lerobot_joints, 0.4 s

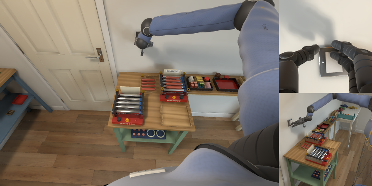R joints 94 45 -109 100 -53 -57 72, 996 -366 343, 80 -33 -50, 44 89 11, 26, tips 0 -26 176, 15 24 178, -15 23 178. Torso joints 881. Base. Head -19 51. Camera 129 -32 871, 59 -20 -78, -33 -94 0
{"j1.pos": 94.1, "j2.pos": 45.3, "j3.pos": -108.6, "j4.pos": 99.8, "j5.pos": -52.6, "j6.pos": -57.4, "j7.pos": 72.4, "grip.pos": 17, "thumb_x.pos": 0.0, "thumb_y.pos": -25.6, "thumb_z.pos": 176.3, "index_x.pos": 15.2, "index_y.pos": 23.8, "index_z.pos": 178.1, "middle_x.pos": -15.2, "middle_y.pos": 22.7, "middle_z.pos": 178.0, "t1.pos": 880.6, "forward.pos": 0.0, "left.pos": 0.0, "turn_left.pos": 0.0, "pan.pos": -19.1, "tilt.pos": 50.8}

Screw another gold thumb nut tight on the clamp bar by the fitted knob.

{"j1.pos": 93.7, "j2.pos": 46.5, "j3.pos": -107.8, "j4.pos": 101.8, "j5.pos": -53.9, "j6.pos": -55.0, "j7.pos": 72.2, "grip.pos": 19, "thumb_x.pos": 0.0, "thumb_y.pos": -25.6, "thumb_z.pos": 176.3, "index_x.pos": 15.2, "index_y.pos": 24.0, "index_z.pos": 177.5, "middle_x.pos": -15.2, "middle_y.pos": 28.3, "middle_z.pos": 179.9, "t1.pos": 880.6, "forward.pos": -0.1, "left.pos": 0.1, "turn_left.pos": 0.0, "pan.pos": -19.1, "tilt.pos": 50.8}
